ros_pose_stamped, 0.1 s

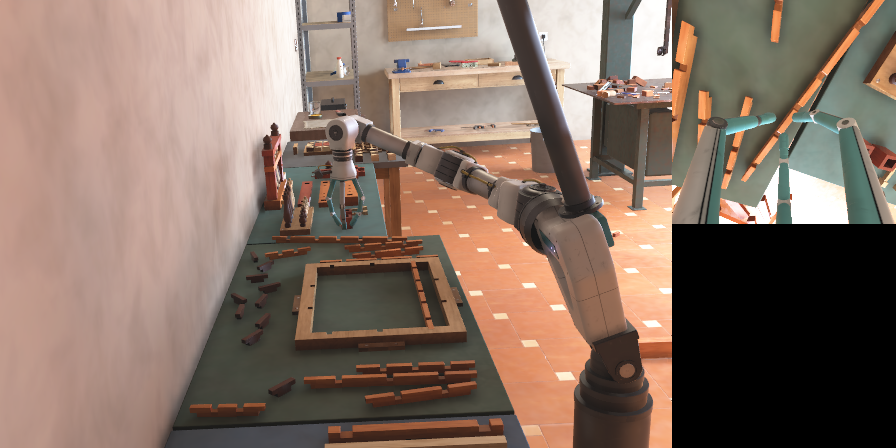R 585 -699 68, 2 -2 -100, -10 -100 1, 30, tips 0 -21 199, 19 10 199, -19 11 199. Base. Camera 548 1380 710, 3 -96 -29, -100 -1 -6
pose: {position: {x: 0.5852, y: -0.6987, z: 0.0684}, orientation: {x: 0.999, y: -0.048, z: 0.009, w: 0.008}}
gripper: {position: 0.0299}
thumb: {thumb_x: 0.0000, thumb_y: -0.0212, thumb_z: 0.1994}
index: {index_x: 0.0186, index_y: 0.0105, index_z: 0.1993}
middle: {middle_x: -0.0186, middle_y: 0.0106, middle_z: 0.1992}
base: {forward: 0.0000, left: 0.0000, turn_left: 0.000}

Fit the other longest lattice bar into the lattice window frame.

pose: {position: {x: 0.5936, y: -0.7194, z: 0.0472}, orientation: {x: 0.996, y: -0.085, z: 0.013, w: 0.015}}
gripper: {position: 0.0300}
thumb: {thumb_x: 0.0000, thumb_y: -0.0213, thumb_z: 0.1993}
index: {index_x: 0.0184, index_y: 0.0105, index_z: 0.1992}
middle: {middle_x: -0.0188, middle_y: 0.0106, middle_z: 0.1992}
